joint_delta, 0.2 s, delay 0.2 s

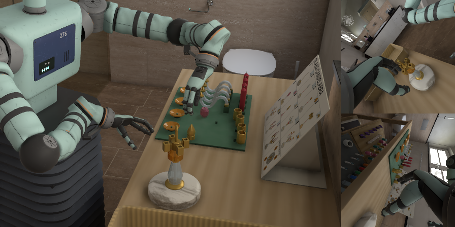R joints 62 32 -91 128 9 -82 44, 374 46 83, 81 1 -59, 3 100 7, 79, tips 13 -7 104, 18 84 106, 3 86 105. L joints 80 39 -47 79 125 -91 -8, 544 36 246, -1 -1 -100, -6 100 -1, 43, tips 13 -12 105, 20 -68 105, 5 -68 105. Torso joints 239. Base. Camera 973 -974 818, -39 79 -48, 89 45 2

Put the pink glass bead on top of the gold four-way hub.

R500499500500500499500501t500499500i500502500m500500500 L400632525582502538463504t500503500i500500500m501499500 B500500500
